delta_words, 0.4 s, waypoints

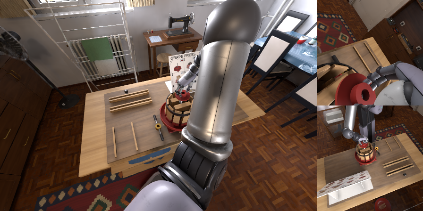R 129 431 406, 0 100 1, -88 1 -47, 31, tips 12 18 104, 20 61 105, 5 61 105, -9 36 47. Base. Head -46 53. Camera 684, 0 80 60, 100 0 0

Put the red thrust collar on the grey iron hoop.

R left 1 down 10 near 1 close 15t501516496i499492498m500493498r500500500 B500500500
